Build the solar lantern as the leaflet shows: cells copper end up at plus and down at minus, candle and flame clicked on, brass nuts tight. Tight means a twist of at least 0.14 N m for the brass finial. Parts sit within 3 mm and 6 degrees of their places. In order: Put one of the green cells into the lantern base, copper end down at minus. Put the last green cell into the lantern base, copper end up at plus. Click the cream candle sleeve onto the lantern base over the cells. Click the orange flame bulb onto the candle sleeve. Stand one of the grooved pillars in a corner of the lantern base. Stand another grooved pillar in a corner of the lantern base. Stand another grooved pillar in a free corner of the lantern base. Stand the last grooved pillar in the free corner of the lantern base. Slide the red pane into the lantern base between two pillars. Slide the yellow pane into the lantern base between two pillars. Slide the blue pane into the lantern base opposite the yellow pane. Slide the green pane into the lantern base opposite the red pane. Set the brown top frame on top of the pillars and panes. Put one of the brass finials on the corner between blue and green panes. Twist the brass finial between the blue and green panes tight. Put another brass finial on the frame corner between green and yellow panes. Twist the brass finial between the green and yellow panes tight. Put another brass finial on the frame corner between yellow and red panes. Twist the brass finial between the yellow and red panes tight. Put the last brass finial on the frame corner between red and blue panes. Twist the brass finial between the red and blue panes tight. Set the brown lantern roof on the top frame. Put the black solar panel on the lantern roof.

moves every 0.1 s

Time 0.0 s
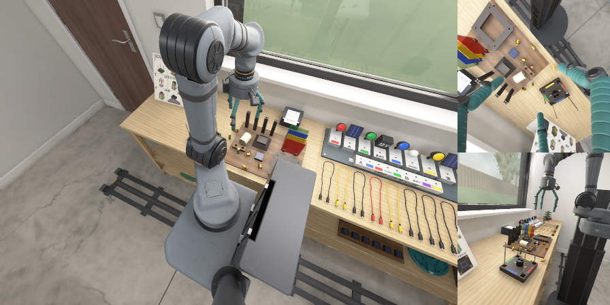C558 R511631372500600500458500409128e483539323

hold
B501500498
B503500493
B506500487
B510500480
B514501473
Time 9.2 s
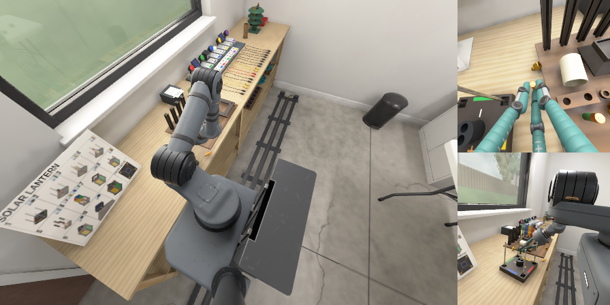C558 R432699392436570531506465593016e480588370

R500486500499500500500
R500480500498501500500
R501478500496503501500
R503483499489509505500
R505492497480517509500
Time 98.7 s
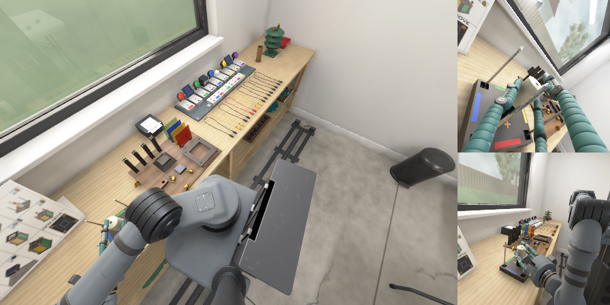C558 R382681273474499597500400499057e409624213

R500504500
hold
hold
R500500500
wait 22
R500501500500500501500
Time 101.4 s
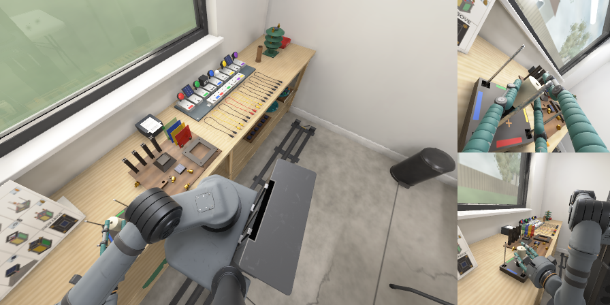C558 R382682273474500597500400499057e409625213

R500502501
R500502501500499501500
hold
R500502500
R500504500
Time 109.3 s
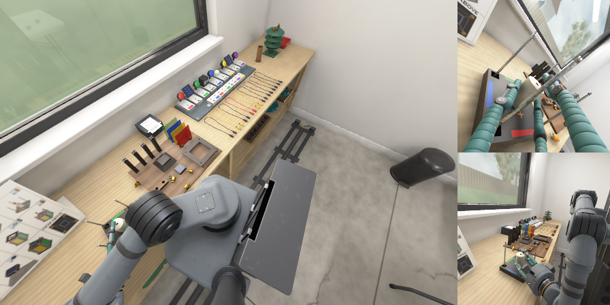C558 R382691273474500596500400500057e410634214

hold
hold
R500501501500500500500
hold
R500500500
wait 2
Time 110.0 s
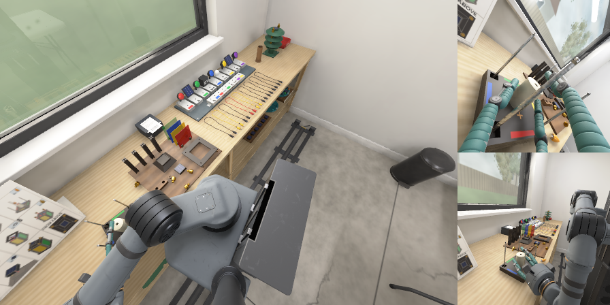C558 R382690273474499596501400500070e410634214

R500494500
R500486500
R500474500
R500463500
R500456500e498458501
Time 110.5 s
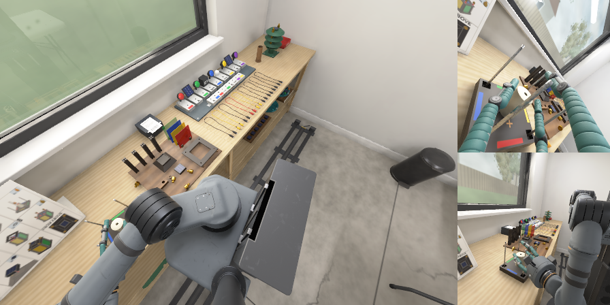C558 R381680273473500596501400500070e409622213

R501454500
R501453501
R500452500
R500452499
R500453500
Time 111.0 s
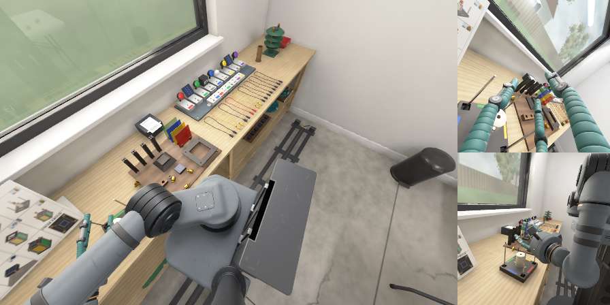C558 R382654273473501596501400501070e410596215

R500455500
R500459500
R500469500
R500480500
R500491500
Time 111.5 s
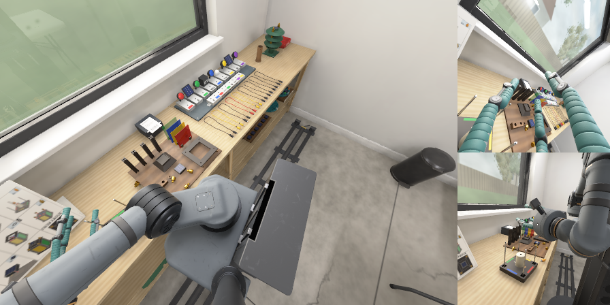C558 R382635273473500596501400501070e413580219

hold
hold
R500500499 B500499499
B498491490
B495476473
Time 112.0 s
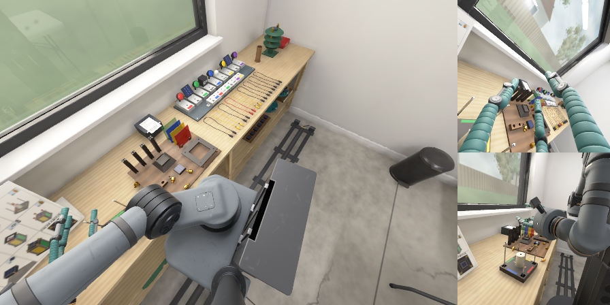C558 R382634273473499596501400499070e414580220

B493461457
B493453449
B494453451
B497463460
R500500496 B499479477
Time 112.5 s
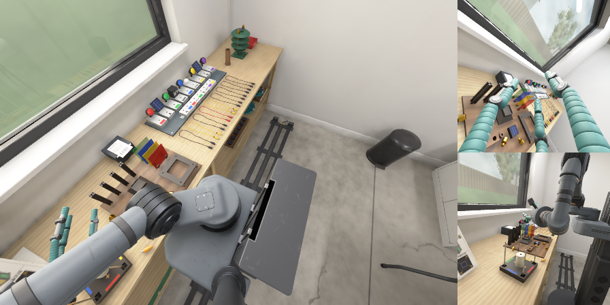C559 R381634273474499596501400500070e412580218

hold
hold
hold
hold
hold
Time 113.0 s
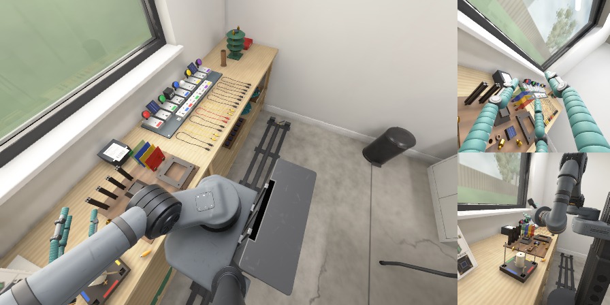C558 R382634273473499596501400499070e413580220

hold
hold
R503507498496500496464
R507515496491500492500
R513526492484499485500
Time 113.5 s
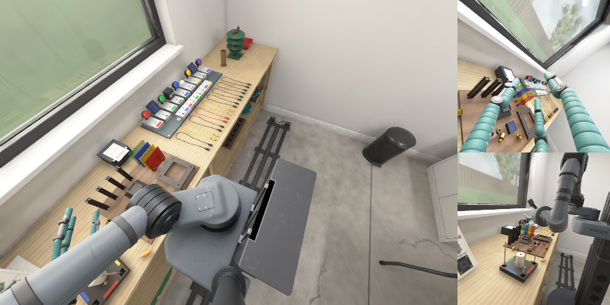C558 R383636273474504596497400504066e415578220

R519538488477497478500
R524548485470494473500
R526553483466491471500
R527554481465488472500
R527554480464486473500
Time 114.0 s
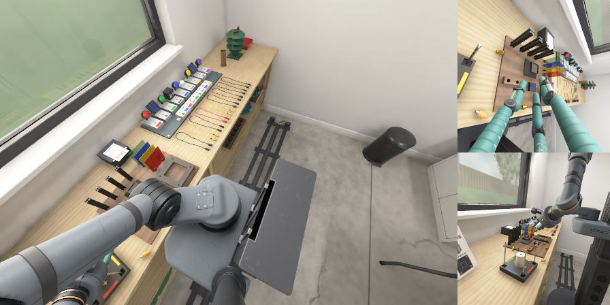C558 R396663264478565573448429548034e424561232

R527553479463484475500
R527551479463483478500
R525547480465482482500
R522540482468484486500
R517528488476488490500
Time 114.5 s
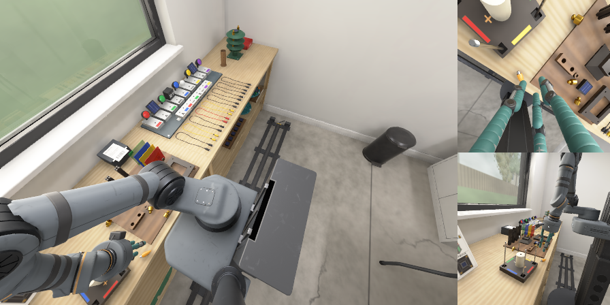C558 R408687254493598520416483552034e421559252

R511517494485493493500
R506509497492496496500
hold
hold
hold
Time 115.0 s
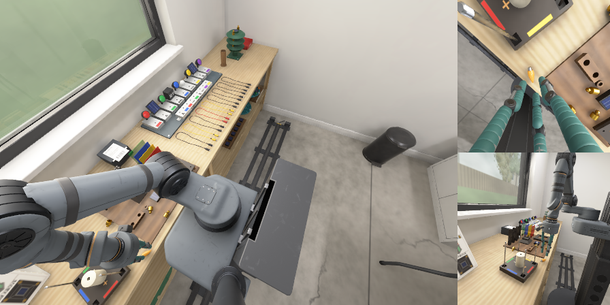C558 R413694251500600500411500545034e418562258

hold
hold
R501507499499501500500
R502514498
R503521499
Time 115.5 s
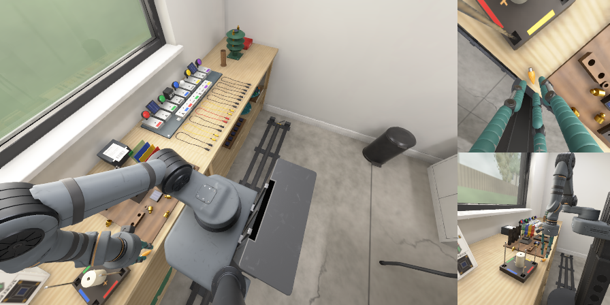C558 R413698251500600500411500546034e418565258

R503525499499501499500
R502521499
R500514500
R500507500
hold
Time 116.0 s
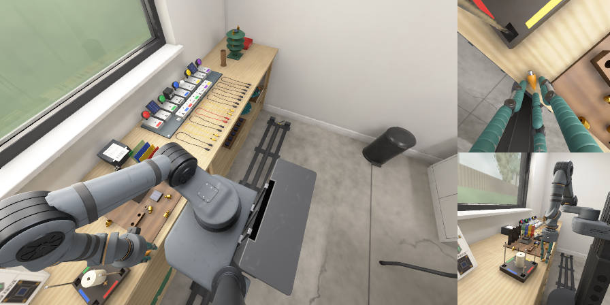C558 R414706251501600499411501546034e418574258

hold
hold
R500500500500500500466
hold
hold
hold
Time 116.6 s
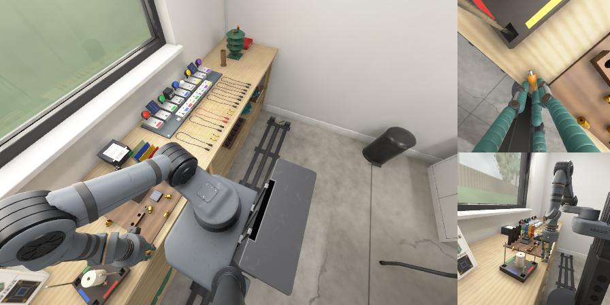C558 R414706251501600499411501546023e418574258

hold
hold
hold
hold
hold
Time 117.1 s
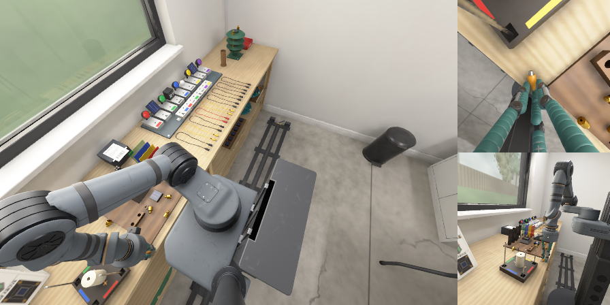C558 R414706251501600499411501546017e418574258

hold
R499493500
R499484500
R500473499499502501500
R500465499497507502500
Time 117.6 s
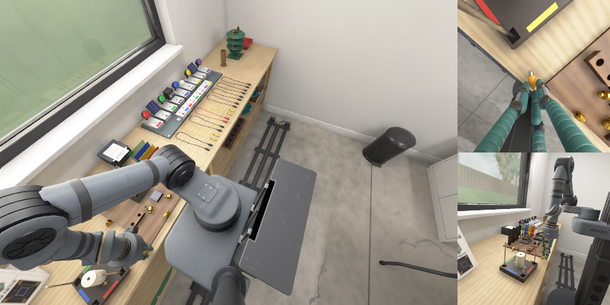C558 R414701251501600498412501547017e419567259

R498464499491518504500
R496466498485529506500
R495465497480536506500e540479553
R492464495476538504500e536484549
R487466492474537501500e527488541
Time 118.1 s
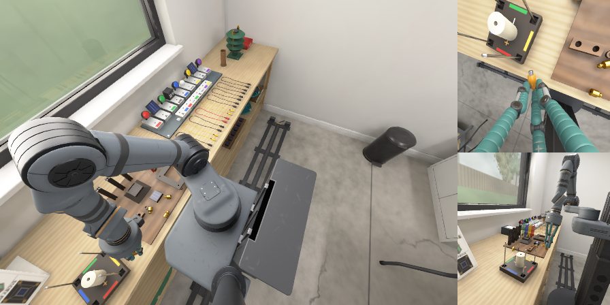C559 R411680248483595473448514584017e437554282

R484468490473535499500e522493532
R480470489471534496500e517499527
R477471488469532494500e510504522
R474475486468530492500e497509513
R471480485466528490500
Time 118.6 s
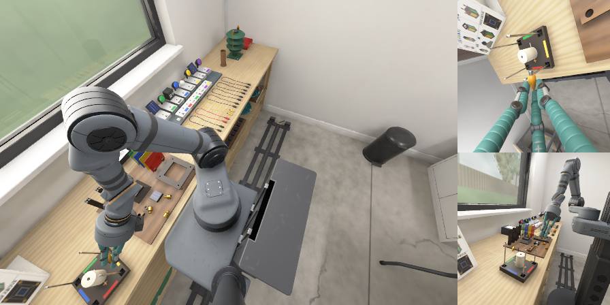C558 R399663242463573443507563577017e444554295

R468486484465526488500
R467490484464523486500
R467497484462521485500
R467504485461518484500
R470512486461515483500
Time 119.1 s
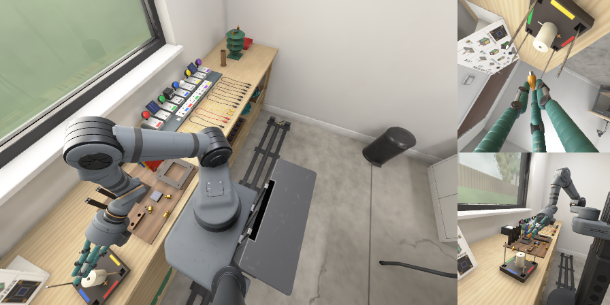C558 R382659234449538423550586510017e429573295

R474519488461512482500
R482523491463508482500
R490524495467505484500
R496519498477503489500
R500513499487501493500
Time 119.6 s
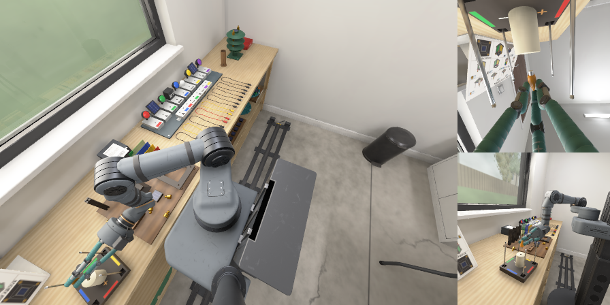C558 R373670230445503417570556456017e420609294

R500507499494500496500
R500503500497500498500
R499502500
hold
hold
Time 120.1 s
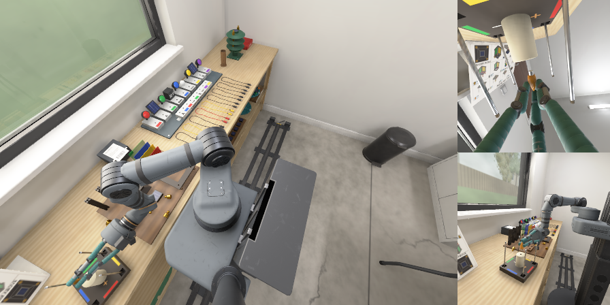C558 R373672230445500417572550452017e420613294

hold
hold
R501505500501501503500
R501510501503501505500
R500513501503501505500
R499513500503500504500
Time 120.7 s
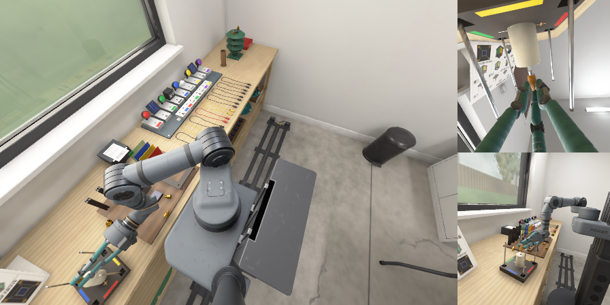C558 R373675230444499417569556453017e420617294

R500512500
R500509500
R500505500
hold
R500505500501500499500
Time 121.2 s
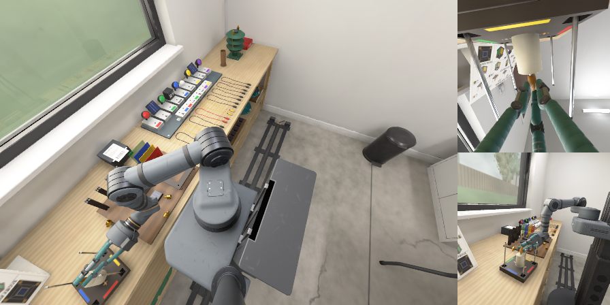C558 R373678230444498417567558454017e420621293

hold
hold
R499503500
R499502499
R500502499
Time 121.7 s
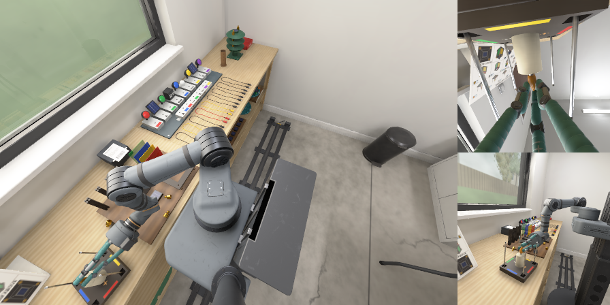C558 R373678230444499417567558454017e420620294

R501502499
R502502500
R502502501
R501502502
hold
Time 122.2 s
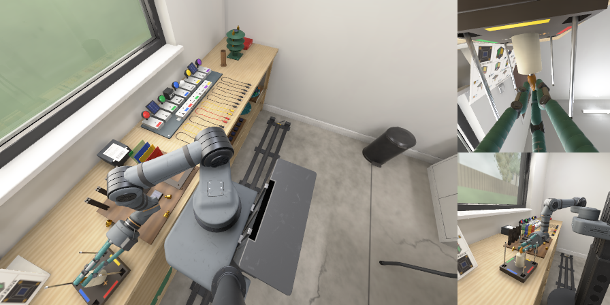C558 R373678230444499417567558454017e420620294

R499502502
R498501501
R498500499
R498500499
R498500498
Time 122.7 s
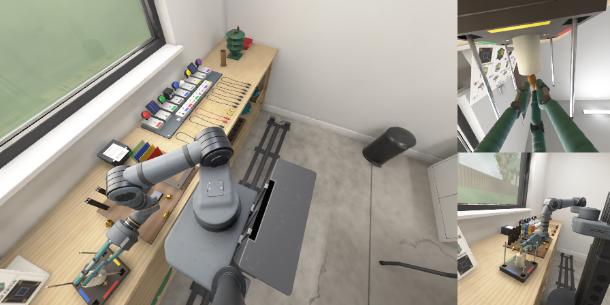C558 R373678230444500417568558454017e419620294

R499500497
R500500497
R501500498
R502499499
R503499500
